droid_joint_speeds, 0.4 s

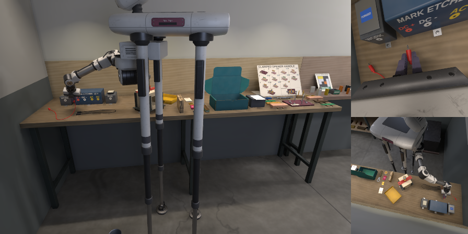R joints 61 101 -116 86 67 -62 -70, 828 -326 865, 29 -47 -84, -94 -30 -16, 13. Torso joints 661. Base. Camera -178 1101 1366, 13 -92 -38, -99 -14 0

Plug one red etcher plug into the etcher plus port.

[0.03, -0.04, -0.01, -0.06, -0.02, 0.05, -0.06, 1.00, 0.000, 0.000, 0.000, 0.000]
